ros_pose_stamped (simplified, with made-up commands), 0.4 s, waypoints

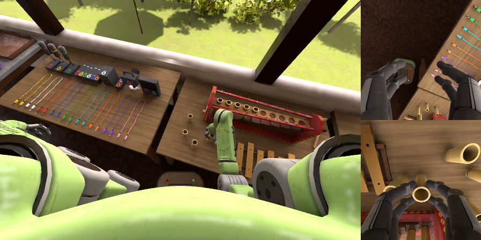R 393 -211 110, 0 0 -100, 32 95 0, 18, tips 18 -16 147, 18 18 147, -18 20 147, -18 -18 147. L 259 600 387, 0 0 -100, 99 15 0, 64, tips 18 40 147, 18 -39 146, -18 -39 146, -18 40 146. Base. Head 0 63. Camera 95 2 926, 45 0 -89, 0 -100 0
right_pose: {position: {x: 0.3929, y: -0.2108, z: 0.1102}, orientation: {x: -0.160, y: -0.987, z: 0.000, w: 0.002}}
right_gripper: {position: 0.0183}
right_thumb: {thumb_x: 0.0183, thumb_y: -0.0164, thumb_z: 0.1467}
right_index: {index_x: 0.0184, index_y: 0.0180, index_z: 0.1468}
right_middle: {middle_x: -0.0184, middle_y: 0.0204, middle_z: 0.1466}
right_ring: {ring_x: -0.0184, ring_y: -0.0179, ring_z: 0.1466}
left_pose: {position: {x: 0.2594, y: 0.6002, z: 0.3865}, orientation: {x: -0.653, y: -0.757, z: -0.001, w: 0.001}}
left_gripper: {position: 0.0639}
left_thumb: {thumb_x: 0.0184, thumb_y: 0.0405, thumb_z: 0.1466}
left_index: {index_x: 0.0184, index_y: -0.0395, index_z: 0.1465}
left_middle: {middle_x: -0.0184, middle_y: -0.0395, middle_z: 0.1465}
left_ring: {ring_x: -0.0184, ring_y: 0.0396, ring_z: 0.1465}
base: {forward: 0.0000, left: 0.0000, turn_left: 0.000}
head: {pan: 0.000, tilt: 1.099}

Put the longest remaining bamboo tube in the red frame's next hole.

right_pose: {position: {x: 0.3965, y: -0.2141, z: 0.1384}, orientation: {x: -0.160, y: -0.987, z: 0.000, w: 0.002}}
right_gripper: {position: 0.0000}
right_thumb: {thumb_x: 0.0186, thumb_y: 0.0109, thumb_z: 0.1335}
right_index: {index_x: 0.0184, index_y: -0.0162, index_z: 0.1281}
right_middle: {middle_x: -0.0184, middle_y: -0.0161, middle_z: 0.1285}
right_ring: {ring_x: -0.0184, ring_y: 0.0146, ring_z: 0.1285}
left_pose: {position: {x: 0.2596, y: 0.6001, z: 0.3865}, orientation: {x: -0.653, y: -0.757, z: -0.001, w: 0.001}}
left_gripper: {position: 0.0641}
left_thumb: {thumb_x: 0.0184, thumb_y: 0.0409, thumb_z: 0.1468}
left_index: {index_x: 0.0184, index_y: -0.0395, index_z: 0.1469}
left_middle: {middle_x: -0.0184, middle_y: -0.0395, middle_z: 0.1469}
left_ring: {ring_x: -0.0184, ring_y: 0.0396, ring_z: 0.1469}
base: {forward: 0.0002, left: 0.0002, turn_left: 0.000}
